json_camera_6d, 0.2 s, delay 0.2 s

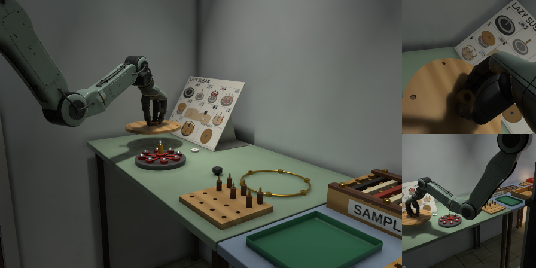R -198 -55 1419, 0 97 24, 45 -21 87, 29, tips 20 30 148, 31 78 149, 8 79 150, -13 52 68. Base. Camera 380, 1 -97 -23
{"arm": {"position": [-0.198, -0.055, 1.419], "rotation": [-0.891, -0.111, 0.439, 0.453, -0.211, 0.866], "gripper": 0.029, "thumb": [0.020, 0.030, 0.148], "index": [0.031, 0.078, 0.149], "middle": [0.008, 0.079, 0.150], "ring": [-0.013, 0.052, 0.068]}, "base": [0.000, 0.000, 0.000]}

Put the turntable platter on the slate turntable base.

{"arm": {"position": [-0.175, -0.052, 1.321], "rotation": [-0.836, -0.132, 0.533, 0.549, -0.188, 0.814], "gripper": 0.015, "thumb": [0.022, 0.054, 0.141], "index": [0.030, 0.069, 0.146], "middle": [0.007, 0.067, 0.145], "ring": [-0.013, 0.052, 0.068]}, "base": [0.000, 0.000, 0.000]}
